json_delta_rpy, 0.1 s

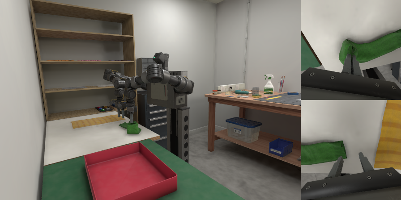R 417 -197 74, 0 0 -100, 9 -100 0, 49. L 474 60 93, -3 -2 -100, -62 -79 3, 3. Base. Camera 1147 1106 461, -63 -76 -17, -77 64 -3

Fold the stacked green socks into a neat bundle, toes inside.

{"left": {"position": {"x": -6.9, "y": -13.1, "z": -11.0}, "rotation": {"roll": 0.5, "pitch": -0.2, "yaw": 1.8}, "grip": 0.01}}
